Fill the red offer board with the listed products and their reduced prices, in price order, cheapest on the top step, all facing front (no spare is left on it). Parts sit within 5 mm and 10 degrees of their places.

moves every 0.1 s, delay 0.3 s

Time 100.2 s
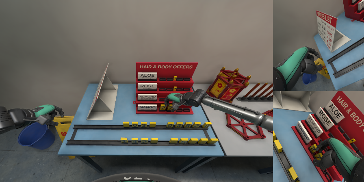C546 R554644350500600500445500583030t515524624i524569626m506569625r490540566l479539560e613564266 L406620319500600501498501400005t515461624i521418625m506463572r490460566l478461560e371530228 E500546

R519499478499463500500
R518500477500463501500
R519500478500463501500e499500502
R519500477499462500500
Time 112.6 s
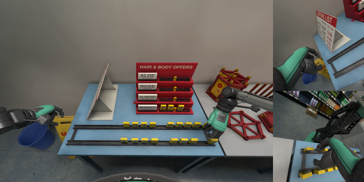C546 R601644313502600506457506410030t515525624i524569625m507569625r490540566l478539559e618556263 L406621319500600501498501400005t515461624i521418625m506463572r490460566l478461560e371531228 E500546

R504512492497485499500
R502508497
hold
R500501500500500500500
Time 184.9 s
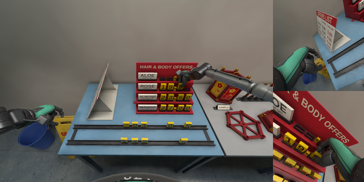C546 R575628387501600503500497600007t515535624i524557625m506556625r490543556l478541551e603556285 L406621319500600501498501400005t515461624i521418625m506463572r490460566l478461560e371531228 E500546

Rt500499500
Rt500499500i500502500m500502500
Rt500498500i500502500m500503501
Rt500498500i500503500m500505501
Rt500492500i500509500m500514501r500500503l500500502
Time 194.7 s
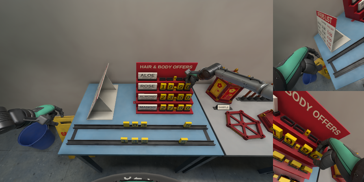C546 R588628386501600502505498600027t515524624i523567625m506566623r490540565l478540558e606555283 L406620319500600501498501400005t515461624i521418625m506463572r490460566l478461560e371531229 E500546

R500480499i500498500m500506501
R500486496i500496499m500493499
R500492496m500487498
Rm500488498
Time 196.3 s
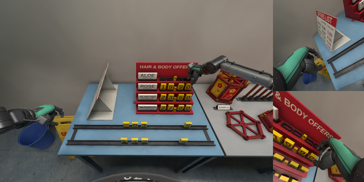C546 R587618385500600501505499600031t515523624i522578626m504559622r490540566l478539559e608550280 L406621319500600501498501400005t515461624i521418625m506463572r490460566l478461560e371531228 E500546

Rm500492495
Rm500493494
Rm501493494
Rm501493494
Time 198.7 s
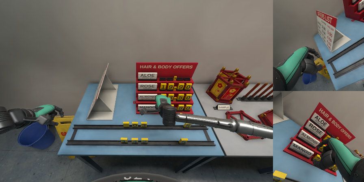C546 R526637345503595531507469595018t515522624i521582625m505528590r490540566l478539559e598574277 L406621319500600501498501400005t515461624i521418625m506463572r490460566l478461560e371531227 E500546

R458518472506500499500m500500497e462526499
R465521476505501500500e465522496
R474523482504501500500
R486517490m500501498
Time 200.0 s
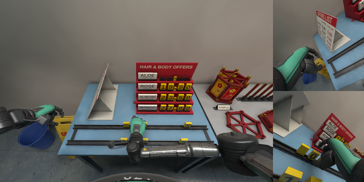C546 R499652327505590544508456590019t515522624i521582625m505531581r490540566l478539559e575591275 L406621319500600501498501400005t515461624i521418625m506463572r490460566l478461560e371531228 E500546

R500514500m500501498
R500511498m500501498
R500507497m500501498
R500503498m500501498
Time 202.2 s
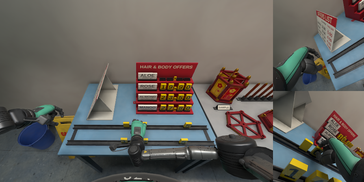C546 R499659327504590544507456590000t519553617i521573626m505536572r490540566l478539559e574593274 L406621319500600501498501400005t515461624i521418625m506463572r490460566l478461560e371531228 E500546

hold
hold
hold
hold
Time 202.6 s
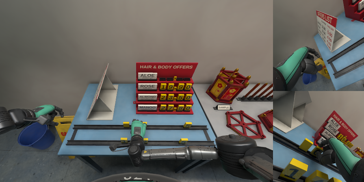C546 R499659327504590544507456590000t518553617i522573627m505536572r490540566l478539559e574593274 L406621319500600501498501400005t515461624i521418625m506463572r490460566l478461560e371531228 E500546

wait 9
R500498500
R500495499
R501487500
R501477500e508493507
R501461501e512488510
R504450502e516485510
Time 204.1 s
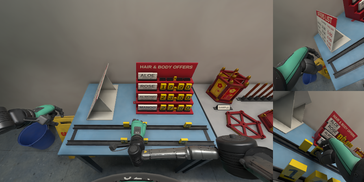C546 R499657326504590543507456590000t518553617i522573627m505536572r490540566l478539559e574592274 L406621319500600501498501400005t515461624i521418625m506463572r490460566l478461560e371531228 E500546

R515449509e524481508
R528457517e531478505
R539468524e537475501
R544477528e538474496
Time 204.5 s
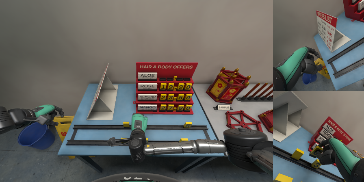C546 R501641327504590543507456590000t518553617i522573627m505536572r490540566l478539559e579588277 L406621319500600501498501400005t515461624i521418625m506463572r490460566l478461560e371531227 E500546

R547483530e537474492
R548486531e535474490
R548487531501500500500e532474488
R548487530e528475487
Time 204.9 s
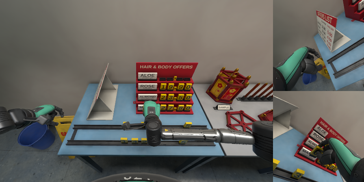C546 R517628337504590543507457590000t518553617i522573627m505536572r490540566l478539559e593578278 L406621319500600501498501400005t515461624i521418625m506463572r490460566l478461560e371531227 E500546

R548486530501501500500e525475487
R548487530e521477487
R548487531e518479487
R548486531e516480488
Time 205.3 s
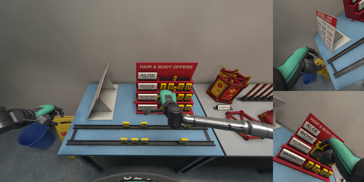C546 R540622352504590544508456589000t518553617i522573627m505536572r490540566l478539559e609565271 L406620319500600501498501400005t515461624i521418625m506463572r490460566l478461560e371531227 E500546

R548487530e513483490
R548487530e510486491
R548486530501500500500e508486493
R548486531
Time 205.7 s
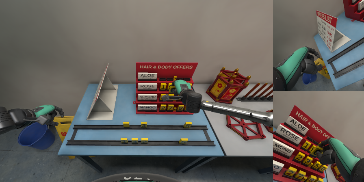C546 R557617363504590544508456589000t518553617i522573627m505536572r490540566l478539559e615558268 L406621319500600501498501400005t515461624i521418625m506463572r490460566l478461560e371531228 E500546

R547489532
R543491535
R530500536
R516507535
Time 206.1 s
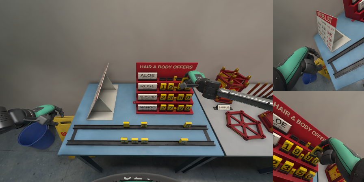C546 R577612376504589545508455589000t518553617i522573627m505536572r490540566l478539559e618552265 L406621319500600501498501400005t515461624i521418625m506463572r490460566l478461560e371531228 E500546

R506508524
R501504511
hold
hold
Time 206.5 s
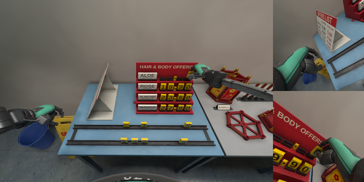C546 R589613391504589545508455589000t518553617i522573627m505536572r490540566l478539559e614553272 L406621319500600501498501400005t515461624i521418625m506463572r490460566l478461560e371531227 E500546

hold
hold
R499501503499502500500
R499500505497503500500
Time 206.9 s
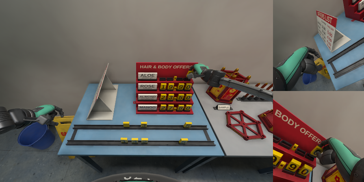C546 R589613391504589545508455589000t518553617i522573627m505536572r490540566l478539559e613554273 L406621319500600501498501400005t515461624i521418625m506463572r490460566l478461560e371531228 E500546

R498499506496503500500
R498500505496503500500
R499503503
R500507501
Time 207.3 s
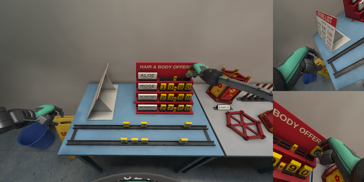C546 R589613392505590542511457590000t518553617i522573627m505536572r490540566l478539559e612554274 L406621319500600501498501400005t515461624i521418625m506463572r490460566l478461560e371531227 E500546

R500506500
R500504500
R500504500
R500506500e498499503
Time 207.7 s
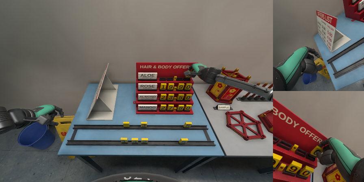C546 R588615394506592540513460591000t518553617i522573627m505536572r490540566l478539559e611554276 L406621319500600501498501400005t515461624i521418625m506463572r490460566l478461560e371531227 E500546

R500508501498501501500e497498504
R501508502497502502500
R501507501496502502500
R500503501
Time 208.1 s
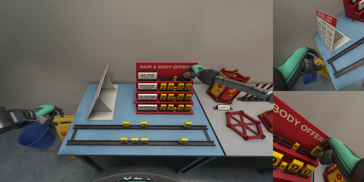C546 R589617394506592540513460591000t518553617i522573627m505536572r490540566l478539559e610554277 L406621319500600501498501400005t515461624i521418625m506463572r490460566l478461560e371531228 E500546

hold
R500502500499500500500
hold
hold
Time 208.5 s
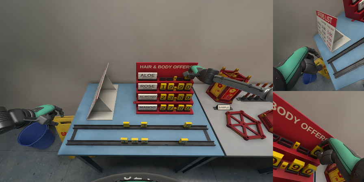C546 R589619394505593536516464592000t518554617i522574627m505536572r490540566l478539559e609554279 L406621319500600501498501400005t515461624i521418625m506463572r490460566l478461560e371531227 E500546

Rt498491504i500506500
Rt496485506i500507500
R500501499t496483506i500507500
Rt497487505i500506500
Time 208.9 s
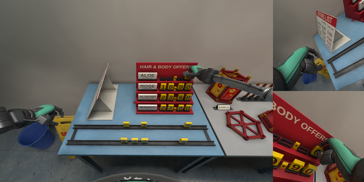C546 R589620394505593535516464592000t518553617i522574627m505536572r490540566l478539559e608554279 L406621319500600501498501400005t515461624i521418625m506463572r490460566l478461560e371531228 E500546

Rt499497502i499502499
Rt500501501
hold
hold
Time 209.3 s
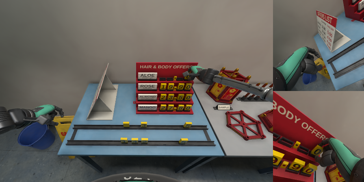C546 R589620394505594535516465592008t514536624i522582626m505536572r490540566l478539559e608554279 L406621319500600501498501400005t515461624i521418625m506463572r490460566l478461560e371531227 E500546

hold
R500496500
R500490501
R500478500
R499470498
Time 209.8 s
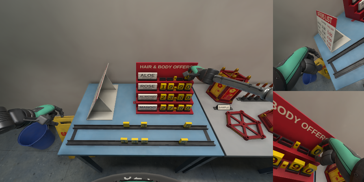C546 R589619394505594535516465592005t514539624i521582626m505536572r490540566l478539559e608553279 L406621319500600501498501400005t515461624i521418625m506463572r490460566l478461560e371531227 E500546

R493476493
R485490486
R472504476501500500500
R463511468
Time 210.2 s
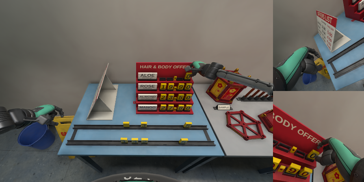C546 R588611394505593535516464592005t514539624i521581626m505536572r490540566l478539559e610550278 L406621319500600501498501400005t515461624i521418625m506463572r490460566l478461560e371531227 E500546

R457514463501499500500e504506492
R457514462501499499500
R457514462
R456515462501499500500
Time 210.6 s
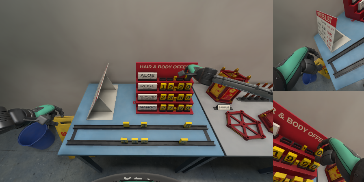C546 R576612383505593536516463592005t514539624i521582626m505536572r490540566l478539559e613551274 L406621319500600501498501400005t515461624i521418625m506463572r490460566l478461560e371531227 E500546

R457514462
R457515462e491514505
R457515463500500500500e488515508
R457514463501499499500e485518509
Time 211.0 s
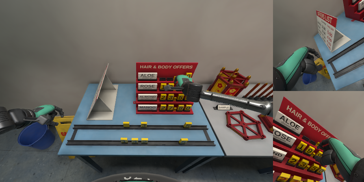C546 R558618367505592538514461591005t514539624i521582626m505536572r490540566l478539559e613556272 L406621319500600501498501400005t515461624i521418625m506463572r490460566l478461560e371531228 E500546

R457515462e482521509
R457515462e479522509
R457514463501500500500e475524509
R457514462e472525509
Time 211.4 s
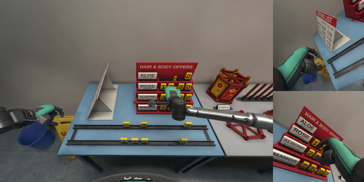C546 R537625350506592539513460591005t514539624i521582626m505536572r490540566l478539559e607564275 L406620319500600501498501400005t515461624i521418625m506463572r490460566l478461560e371531227 E500546

R457515462501499500500e469527507
R457514462e466527505
R457514463e463527504
R457514463501500499500e460527501
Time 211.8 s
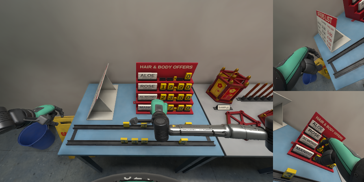C546 R521630336506591540513459590005t514539624i521582626m505536572r490540566l478539559e598572278 L406621319500600501498501400005t515461624i521418625m506463572r490460566l478461560e371531228 E500546

R457515462e458526498
R457514462501500500500e457524495
R458517463501499500500e456523491
R461521466e460525482
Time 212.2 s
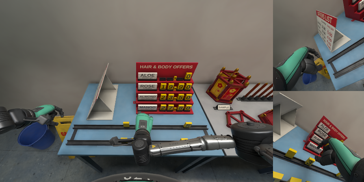C546 R501637319506590542511457590005t514539624i521582626m505536572r490540566l478539559e579586279 L406621319500600501498501400005t515461624i521418625m506463572r490460566l478461560e371531227 E500546

R472528476e472525473
R485534486500500500500e484522470
R495525494e493513479
R499511499
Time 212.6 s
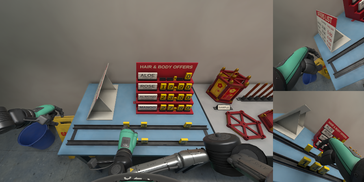C546 R486644306506590543511456589005t514539624i521582626m505536572r490540566l478539559e566593276 L406621319500600501498501400005t515461624i521418625m506463572r490460566l478461560e371531227 E500546

R500502501
hold
hold
hold
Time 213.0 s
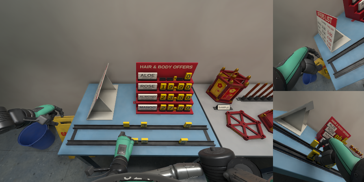C546 R484652304506590543511456589005t514539624i521582626m505536572r490540566l478539559e561600267 L406621319500600501498501400005t515461624i521418625m506463572r490460566l478461560e371531228 E500546

R501503501
R502507502
R502512501
R501514500500499500500
R500512498
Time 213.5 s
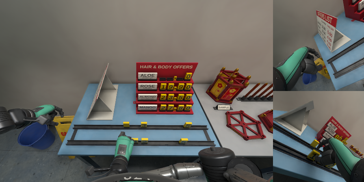C546 R484653304506590543510456589005t514539624i521582626m505536572r490540566l478539559e561600267 L406621319500600501498501400005t515461624i521418625m506463572r490460566l478461560e371531228 E500546

R500507497
hold
hold
hold
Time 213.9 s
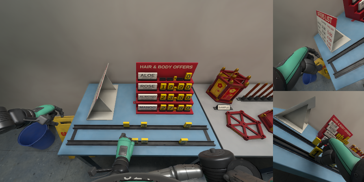C546 R484658304506590543510456589005t514539624i521582626m505536572r490540566l478539559e561600266 L406621319500600501498501400005t515461624i521418625m506463572r490460566l478461560e371531227 E500546

Rt503516494i501495500
Rt504517493i501496501
Rt504517493i501496501
Rt503514492i500496500
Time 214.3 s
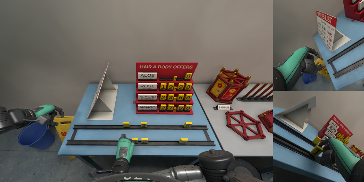C546 R484659303506590543510456589005t514539624i521581626m505536572r490540566l478539559e561601265 L406621319500600501498501400005t515461624i521418625m506463572r490460566l478461560e371531228 E500546

Rt503515491i500494500
Rt503515490i499493499
Rt503515489
hold
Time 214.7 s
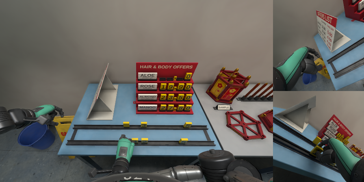C546 R484659303506590543510456589000t518555617i522578626m505536572r490540566l478539559e561600265 L406621319500600501498501400005t515461624i521418625m506463572r490460566l478461560e371531228 E500546

hold
R500498500t502512491
R500495500
R500487500
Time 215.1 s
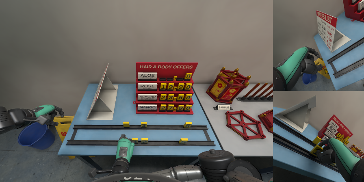C546 R484659303506590543510456589000t519558615i522579626m505536572r490540566l478539559e561600265 L406621319500600501498501400005t515461624i521418625m506463572r490460566l478461560e371531228 E500546

R502478502
R512472515e516491513
R523470529e526485519
R530473539e532481519
